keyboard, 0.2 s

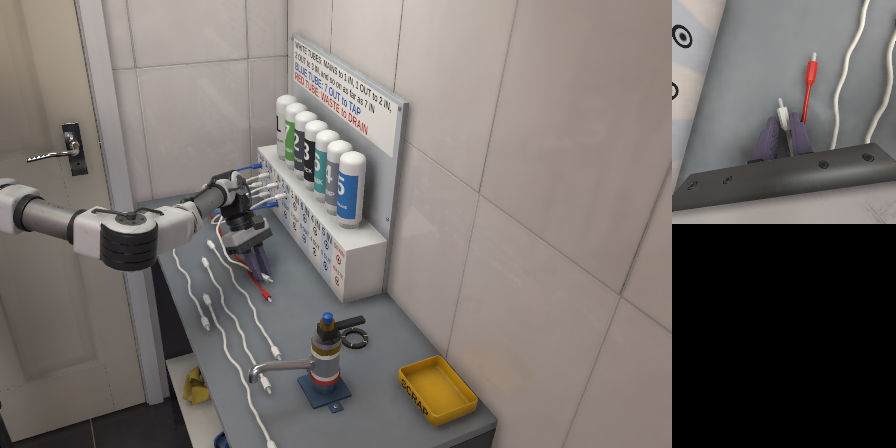R -139 840 1131, 37 89 -28, -61 0 -79, 18. Base. Camera 856, 2 52 85, 100 -5 0

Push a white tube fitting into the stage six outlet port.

> a1
